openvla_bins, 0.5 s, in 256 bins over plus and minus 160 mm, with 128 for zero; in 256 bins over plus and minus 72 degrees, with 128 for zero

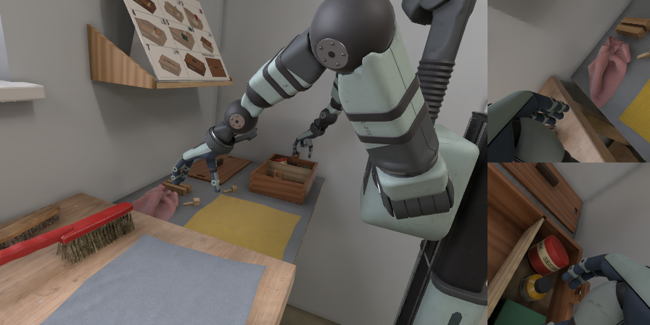R 261 -39 1233, 0 94 34, -75 -23 63, 55, tips 12 6 105, 20 73 105, 5 73 105, -8 34 55. L -108 49 662, -10 94 32, 92 21 -33, 81, tips 13 10 103, 18 -89 104, 3 -89 105, -11 -90 102. Base. Camera 1259, 10 -94 -32

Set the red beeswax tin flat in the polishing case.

107 120 134 128 184 150 220 128 125 128 128 130 128 128 130 128 128 128 128 128 128 128 128 128 128 255 128 128 128 128 128 128 128 128 128 128 128 128 128 128 128
